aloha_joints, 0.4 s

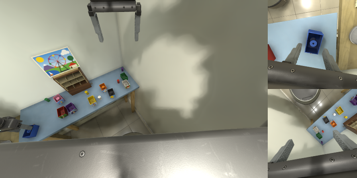R joints 157 -9 -131 89 -29 66 -158, 439 30 514, 0 0 -100, 0 100 0, 110. L joints 90 99 -114 97 -65 -3 96, 253 668 77, 1 0 -100, -14 99 0, 58. Torso joints 735. Base. Camera 120 -3 670, 55 -3 -83, -6 -100 0
[1.568, 1.721, -1.997, 1.701, -1.140, -0.058, 1.679, 0.52, 2.744, -0.163, -2.281, 1.551, -0.512, 1.159, -2.763, 1.00, 0.735, 0.000, 0.000, 0.000]

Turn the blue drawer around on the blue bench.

[1.566, 1.731, -1.994, 1.700, -1.141, -0.057, 1.689, 0.52, 2.744, -0.163, -2.282, 1.551, -0.512, 1.160, -2.763, 1.00, 0.735, 0.000, 0.000, 0.000]
